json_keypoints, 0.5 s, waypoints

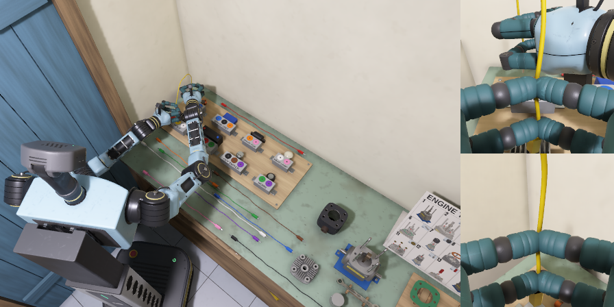R 795 -175 158, 94 26 -21, 26 -97 0, 0, tips 19 -4 109, 19 6 109, -19 5 110, -19 -4 110. L 661 -136 158, 85 -48 -21, -49 -87 0, 0, tips 19 5 109, 19 -6 109, -19 -5 110, -19 5 111. Base. Camera -314 -578 1408, 51 11 -85, 16 -99 -3
{"right": {"points": [681.5, -205.2, 182.5, 792.2, -164.9, 157.7, 797.5, -184.2, 157.7], "thumb": [18.6, -4.0, 108.8], "index": [18.6, 6.5, 109.2], "middle": [-18.6, 5.4, 110.4], "ring": [-18.6, -4.5, 109.9]}, "left": {"points": [559.2, -78.3, 182.9, 656.6, -144.5, 158.1, 666.4, -127.1, 158.0], "thumb": [18.6, 4.7, 109.4], "index": [18.6, -6.1, 109.4], "middle": [-18.6, -4.8, 109.7], "ring": [-18.6, 5.4, 110.5]}, "base": [0.0, 0.0, 0.000]}

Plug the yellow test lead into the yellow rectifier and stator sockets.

{"right": {"points": [693.1, -200.4, 163.6, 803.6, -159.8, 138.6, 808.9, -179.1, 138.6], "thumb": [18.6, 10.0, 95.3], "index": [18.6, -14.2, 87.7], "middle": [-18.6, -16.2, 86.8], "ring": [-18.6, 16.1, 87.2]}, "left": {"points": [569.1, -78.1, 164.9, 666.1, -145.0, 139.8, 676.0, -127.6, 139.8], "thumb": [18.6, -5.8, 100.3], "index": [18.6, 9.5, 95.9], "middle": [-18.6, 10.7, 95.2], "ring": [-18.6, -11.1, 95.0]}, "base": [-0.2, -0.1, 0.000]}
